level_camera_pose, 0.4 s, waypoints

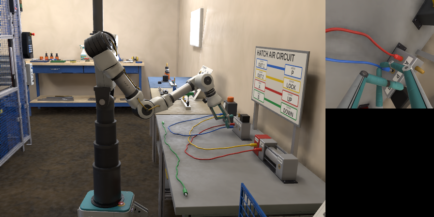R 365 492 1662, 48 88 3, 88 -48 6, 34, tips 0 53 154, 8 2 200, -8 2 200. Base. Camera 545, 0 23 97, 100 -1 0
R591623665548588503588452506034t500500500i500500500m500500500 B500500500

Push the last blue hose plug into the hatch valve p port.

R594623666548588503588452506048t500500499i473496490m526496490
